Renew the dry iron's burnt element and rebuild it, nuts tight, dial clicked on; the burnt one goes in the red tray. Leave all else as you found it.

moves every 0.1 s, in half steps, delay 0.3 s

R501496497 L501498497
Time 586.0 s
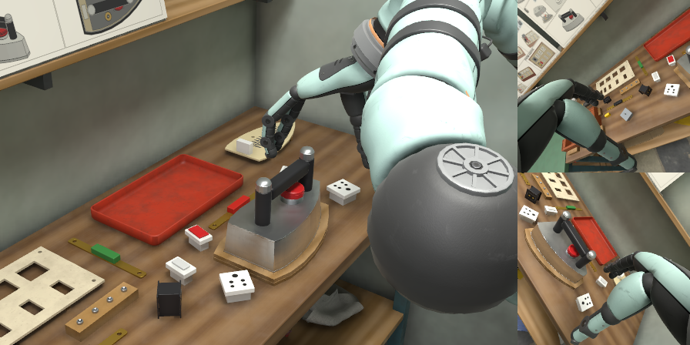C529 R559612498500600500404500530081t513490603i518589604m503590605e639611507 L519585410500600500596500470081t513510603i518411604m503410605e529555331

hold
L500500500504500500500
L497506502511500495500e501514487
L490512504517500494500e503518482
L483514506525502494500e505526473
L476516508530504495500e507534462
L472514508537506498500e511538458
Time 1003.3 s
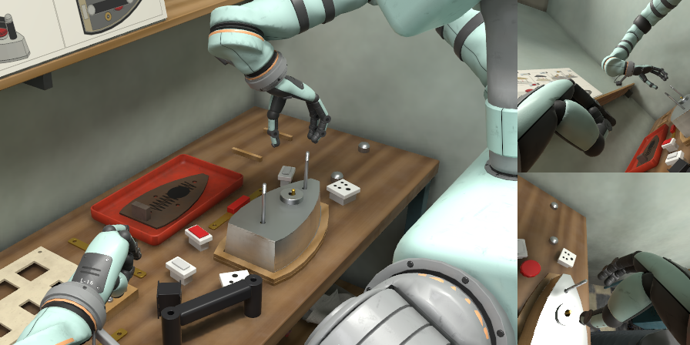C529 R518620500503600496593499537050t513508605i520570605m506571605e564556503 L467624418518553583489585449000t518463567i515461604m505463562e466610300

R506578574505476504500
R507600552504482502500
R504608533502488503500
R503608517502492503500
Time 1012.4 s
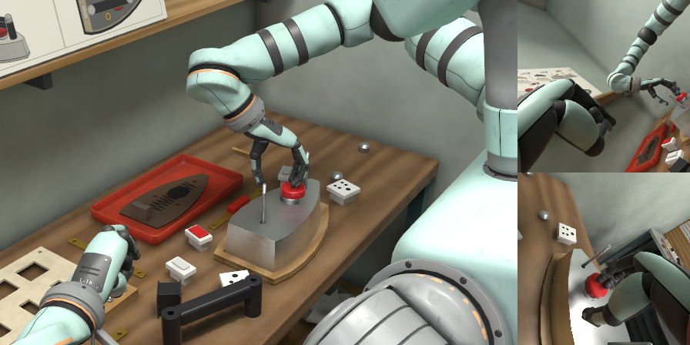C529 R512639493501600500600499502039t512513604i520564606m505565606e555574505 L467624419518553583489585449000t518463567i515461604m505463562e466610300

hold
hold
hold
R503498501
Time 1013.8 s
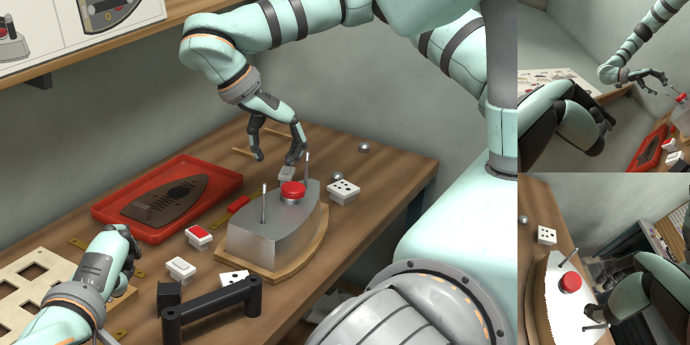C529 R508625483499600501599501484028t513521604i520561605m505561605e553569502 L467624418518553583489585449000t518463567i515461604m505463562e466610300

R463510389498554501500
R463514389498554501500
R465526392498552501500
R466542401497550502500
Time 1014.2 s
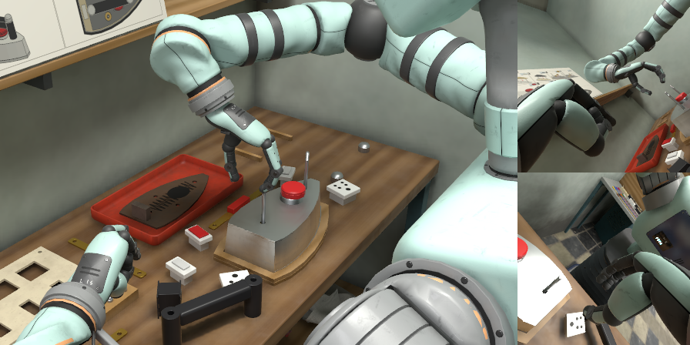C529 R499625459500600501585500447036t513515604i520563605m505564605e542584498 L467624418518553583489585449000t518463567i515461604m505463562e466610300

R473566423497540502500
R483582447498528501500
R494574471498516501500
R500556488e505546490
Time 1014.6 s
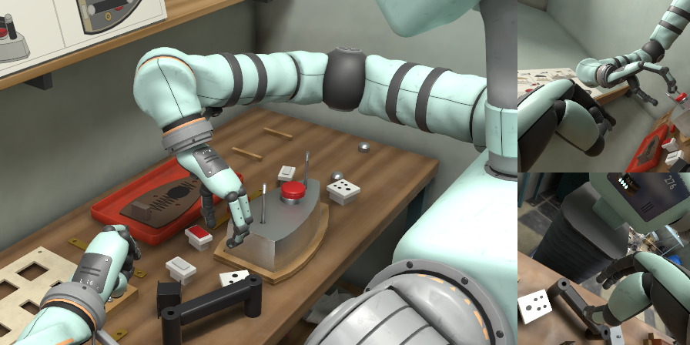C529 R491634438501600501562500421036t513515604i520564605m505564605e535601491 L467624418518553583489585449000t518463567i515461604m505463562e466610300

R503530498
hold
hold
hold
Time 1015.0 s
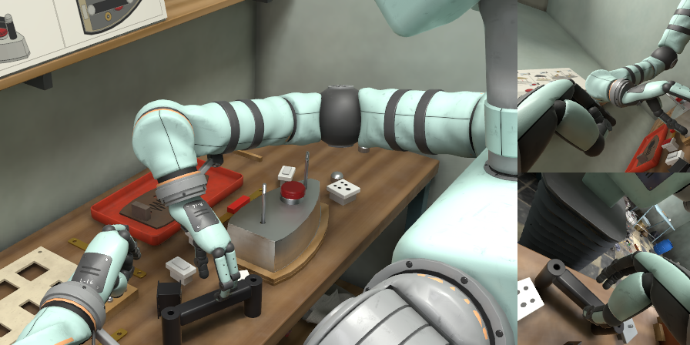C529 R490647434501600500556500417036t513515604i520564605m505564605e535611488 L467624418518553583489585449000t518463567i515461604m505463562e466610300

R502512499
R502526499498502501500
R502526499
R503520501
R504510500
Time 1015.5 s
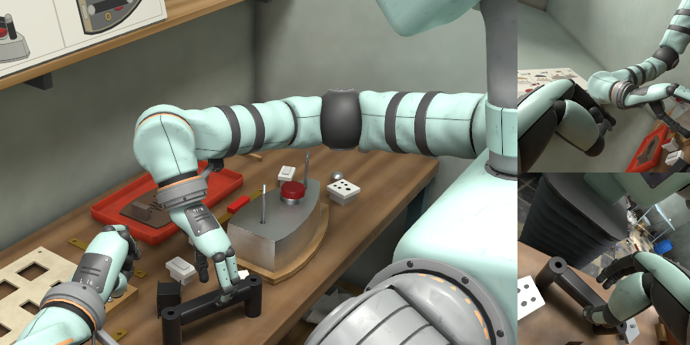C529 R490649434500600500556500417036t513515604i520564605m505564605e536613488 L467624418518553583489585449000t518463567i515461604m505463562e466610300

hold
hold
hold
hold
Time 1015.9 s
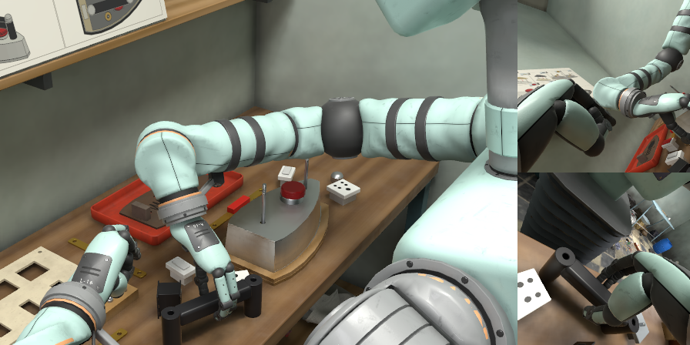C529 R490653433500600500556500417036t513515604i520564605m505564605e536614488 L467624418518553583489585449000t518463567i515461604m505463562e466610300

hold
hold
R503496501
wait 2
Rt500503500i500498500m500497499
Rt500508500i500492500m500491499
Rt500512500i500489500m500488500
Rt500511500i500489500m500489500
Rt500505499i500498499m500499499
Rt501512496i499496498m500496497
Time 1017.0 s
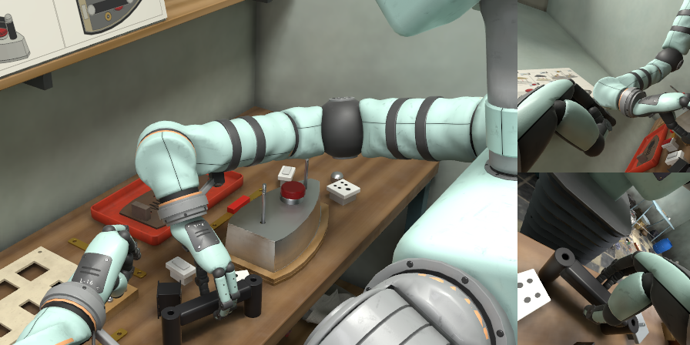C529 R490653433500600500556500417028t513519604i520559605m505559605e536614488 L467624418518553583489585449000t518463567i515461604m505463562e466610300

Rt502521492i499493497m500493496
Rt502521492i499491497m499491496
R503492501t502521493i499489497m499489496
R503476501i498488497m499488496
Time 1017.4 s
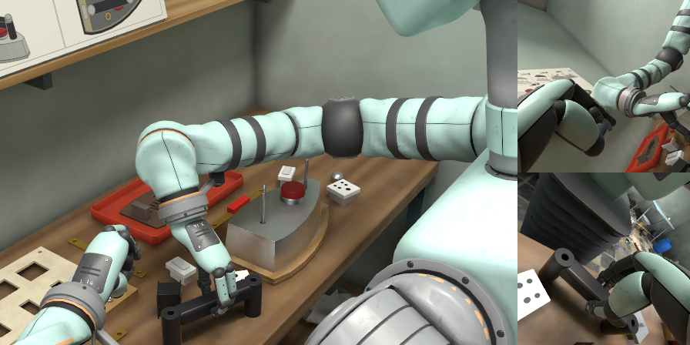C529 R490653434500600500556500417019t513524604i520556605m505556605e536614488 L467624418518553583489585449000t518463567i515461604m505463562e466610300

R504454502
R509428511501498502500t502521492m500489496
R514408522500494500500
R522402543500490500500
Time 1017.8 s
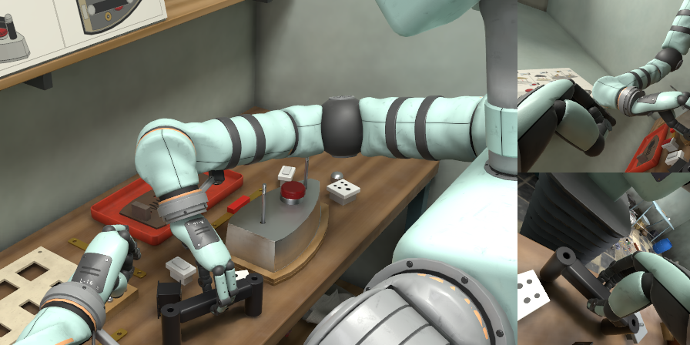C529 R490650434500600500556500417018t513525604i520555605m505555605e536612488 L467624418518553583489585449000t518463567i515461604m505463562e466610300

R531410563500488500500
R541428583499484498500
R545444594499480498500e545444545
R548452599502480499500
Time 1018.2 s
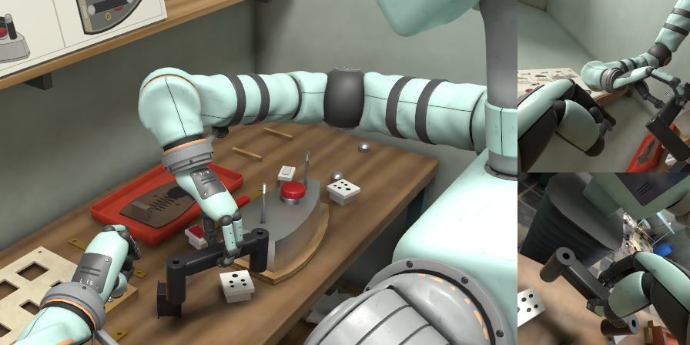C529 R493631441499600500560501420017t513525604i519555605m505555605e539599495 L467624418518552583489585449000t518463567i515461604m505463562e466610300

R548456602502480499500
R549458604501478497500
R550462601501478497500
R546474596502480499500
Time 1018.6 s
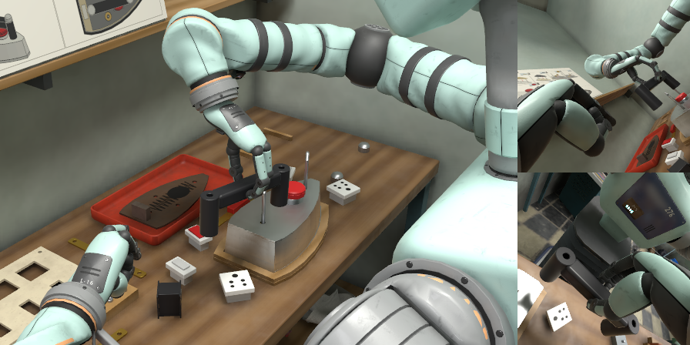C529 R502619461499600500570500429017t513525604i519555605m505555605e551586505 L467624418518553583489585449000t518463567i515461604m505463562e466610300

R543490587502482499500
R531512561502488499500e529472505
R516526533502494499500e511494503
R507518512502496499500
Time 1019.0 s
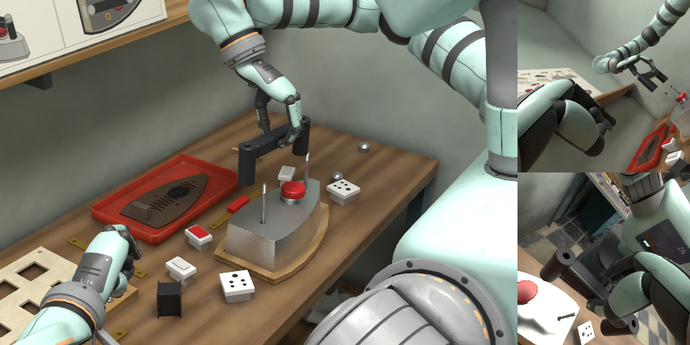C529 R512613482500600499580500440017t513525604i519555605m505555605e563572509 L467624418518553583489585449000t518463567i515461604m505463562e466610300

R504504502
hold
hold
hold
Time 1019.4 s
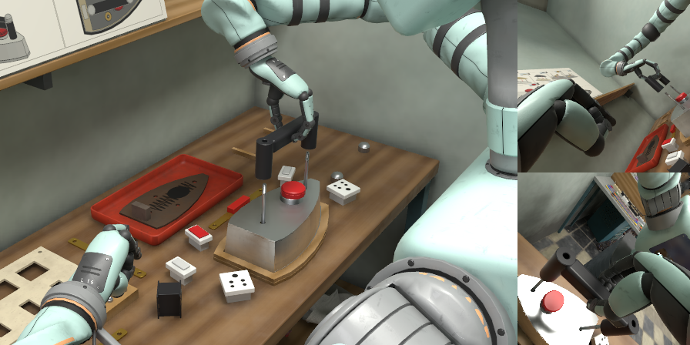C529 R515617489500600500583500444017t513525604i519555605m505555605e565572510 L467624419518553583489585449000t518463567i515461604m505463562e466610300

hold
R502498499
Rt501521492
R503498498
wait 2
R502504499499498498500
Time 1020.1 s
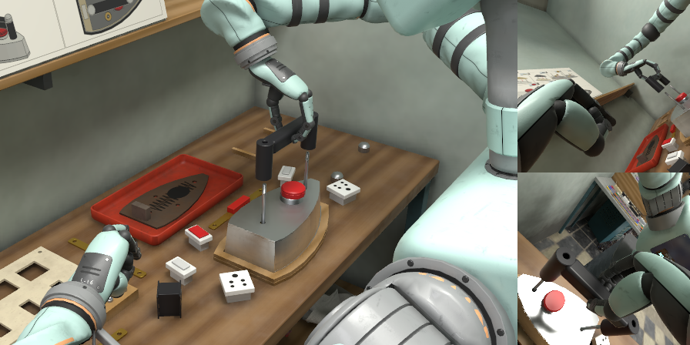C529 R515617489500600500583500444017t513525604i519555605m505555605e565572510 L467624418518553583489585449000t518463567i515461604m505463562e466610300

R502512499499496498500
R502514499
R502512499
R503510501
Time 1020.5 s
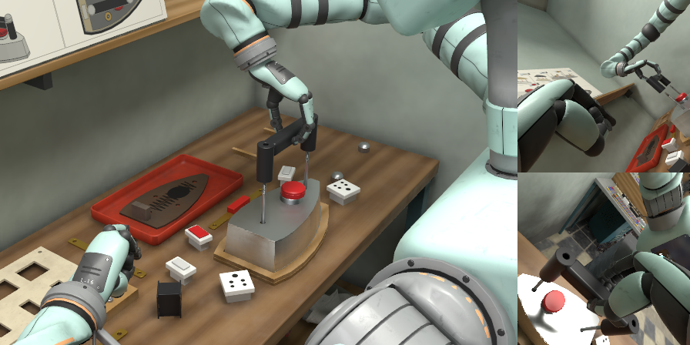C529 R515619489501600499584499446017t513525604i519555605m505555605e564572509 L467624418518553583489585449000t518463567i515461604m505463562e466610300

R503510501
hold
hold
R503496498
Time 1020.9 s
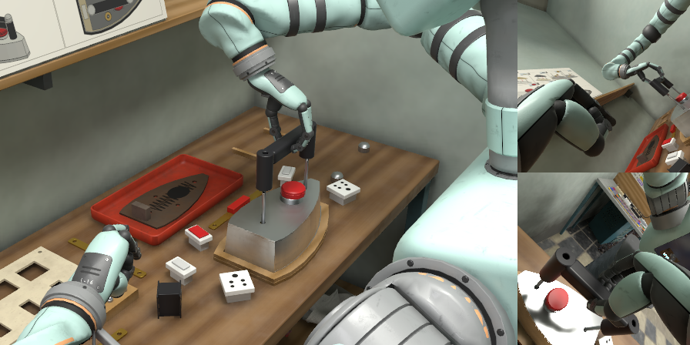C529 R515622489501600499584499446017t513525604i519555605m505555605e564574510 L467624418518553583489585449000t518463567i515461604m505463562e466610300

hold
R502500499
R502510499
R503520501
R503530501
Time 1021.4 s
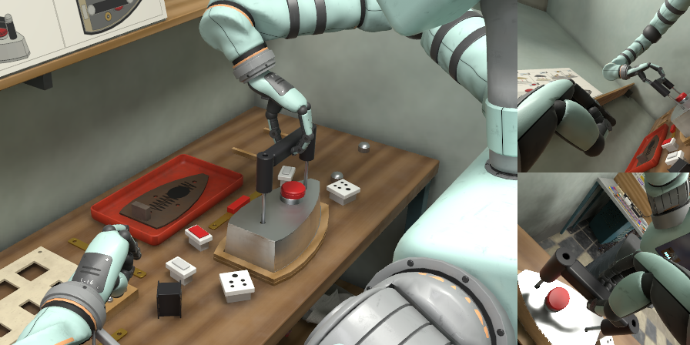C529 R515623489501600500584499446017t513525604i519555605m505555605e564575510 L467624418518553583489585449000t518463567i515461604m505463562e466610300

R502536499
R502538499
R503534498500500500500
R503528498
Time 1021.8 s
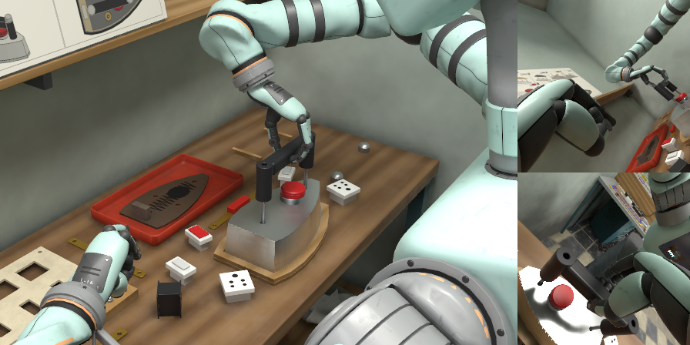C529 R515628489501600499584499446017t513525604i519555605m505555605e564579511 L467624418518553583489585449000t518463567i515461604m505463562e466610300

R502520499
R503510501
hold
hold
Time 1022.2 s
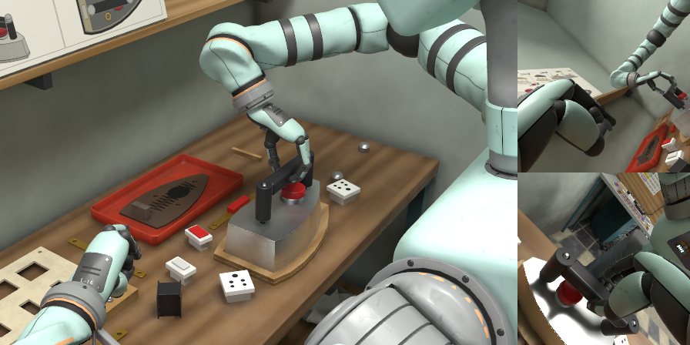C529 R515636489502600499584498446017t513525604i519555605m505555605e563583511 L467624418518553583489585449000t518463567i515461604m505463562e466610300

hold
Rt500511497i500495498m500495498
Rt501500500i500499500m500499500
Rt500499500i500501500m500501500
Rt500499500i500502500m500502500
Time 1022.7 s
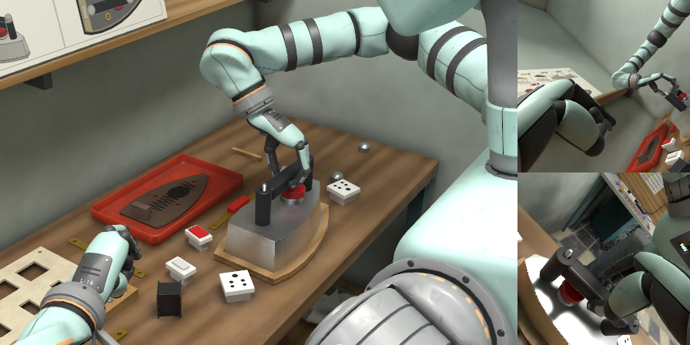C529 R515637489501600499584499446020t513523604i519556605m506556605e563583511 L467624418518553583489585449000t518463567i515461604m505463562e466610300

Rt500499500i500502500m500502500
Rt500498500i500503500m500503500
R502498499t500492500i500507500m500507500
Ri500506500m500506500
Rt500494500
hold
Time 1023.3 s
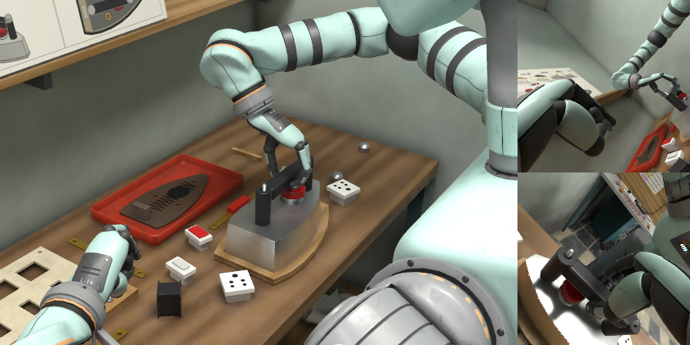C529 R515637489501600499584498446026t513521604i519560605m506559605e563583511 L467624418518553583489585449000t518463567i515461604m505463562e466610300

hold
Ri501500500
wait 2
R502476499
R504452502500498500500
R512438516500492500500
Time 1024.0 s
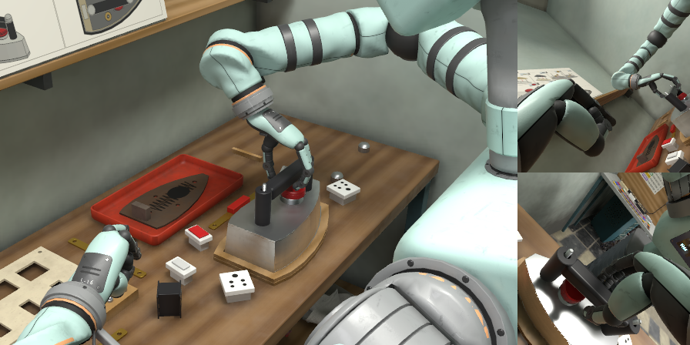C529 R515637489501600499584499446036t513515604i520564605m506564605e563583511 L467624418518553583489585449000t518463567i515461604m505463562e466610300

R523438533500480500500
R539456563500464500500
R554482589500450500500
R561504601501442502500
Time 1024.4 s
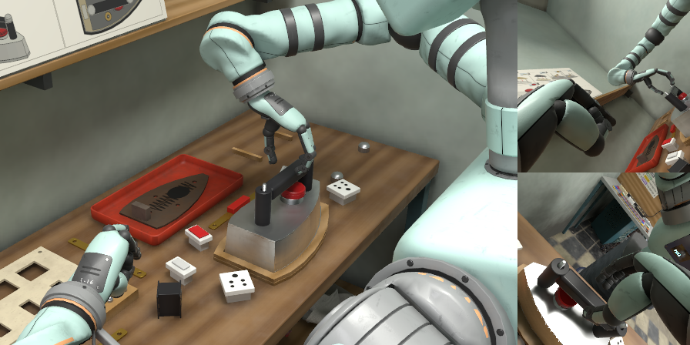C529 R517626493501600499588499452036t513515604i520564605m506564605e565574510 L467624418518553583489585449000t518463567i515461604m505463562e466610300

R562516603501440502500
R561524604503440501500
R558532600503444501500
R553556587502450499500
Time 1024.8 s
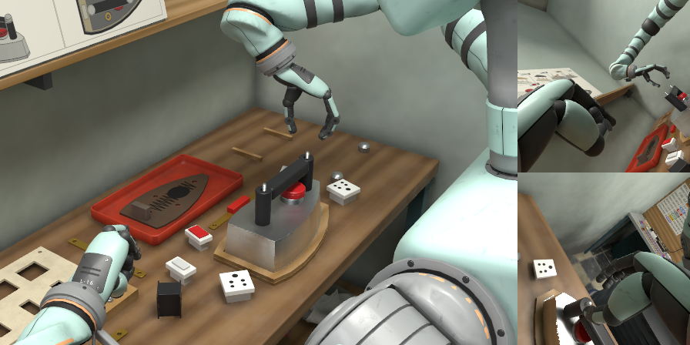C529 R527625511500600499599500485036t513515604i520564605m506564605e575564510 L467624418518553583489585449000t518463567i515461604m505463562e466610300

R544580569502458499500
R531596549503470501500
R518600529501482502500
R510582512501492502500
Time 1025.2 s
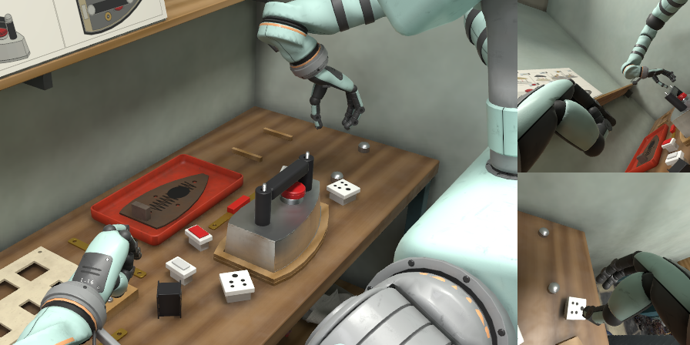C529 R539635531500600499597500524036t513515604i520564605m506564605e584567513 L467624418518553583489585449000t518463567i515461604m505463562e466610300

R505558504501496502500
R502530499
hold
hold
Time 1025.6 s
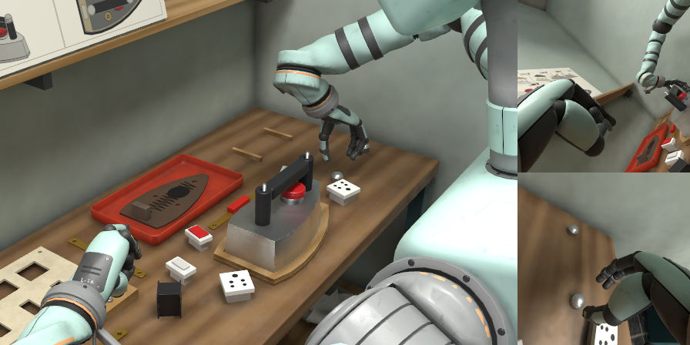C529 R542656537500600499593500536036t513515604i520564605m506564605e583576515 L467624419518553583489585449000t518463567i515461604m505463562e466610300

hold
R503512501t500501500i500499500
R501526502
R500528500503500501500
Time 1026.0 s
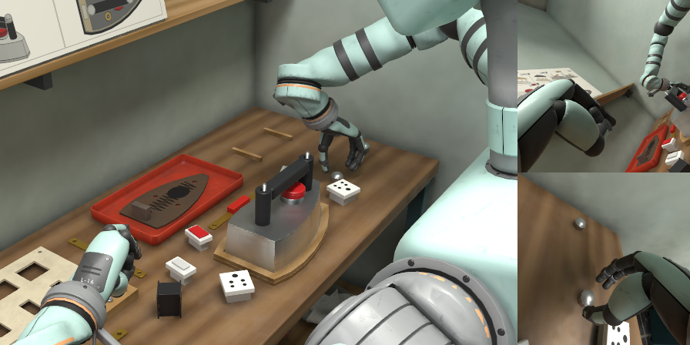C529 R542657537500600499593500536036t513515604i520564605m506564605e583577515 L467624418518553583489585449000t518463567i515461604m505463562e466610300

R502524499
R503512498500500500500
hold
R502506499
